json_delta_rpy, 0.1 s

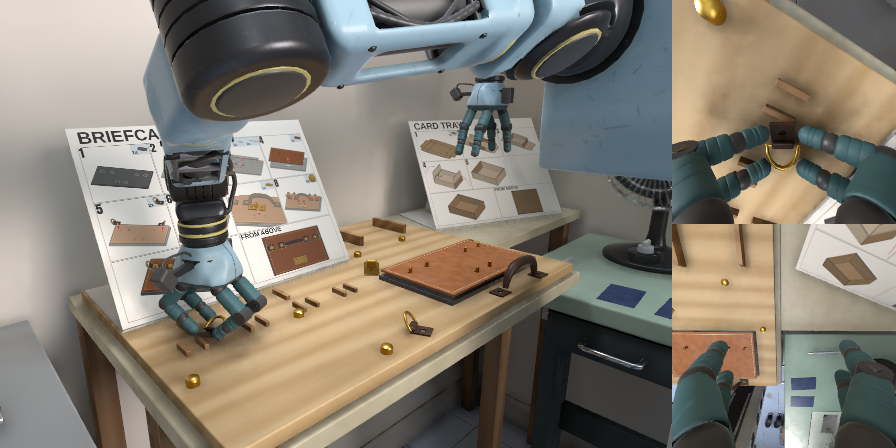R 393 -239 218, 0 1 -100, 1 -100 -1, 112, tips 19 -66 131, 19 66 131, -19 66 131, -19 -66 131. L 391 412 15, 1 -3 -100, 89 45 -1, 24, tips 19 20 109, 19 -20 109, -19 -20 109, -19 20 109. Base. Camera -135 660 314, 72 -64 -26, -67 -75 -1

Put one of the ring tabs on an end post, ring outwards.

{"left": {"grip": 0.16, "thumb": {"thumb_x": 0.0, "thumb_y": -5.5, "thumb_z": 0.5}, "index": {"index_x": 0.0, "index_y": 5.3, "index_z": -0.4}, "middle": {"middle_x": 0.0, "middle_y": 5.2, "middle_z": -0.4}, "ring": {"ring_x": 0.0, "ring_y": -5.1, "ring_z": -0.1}}}
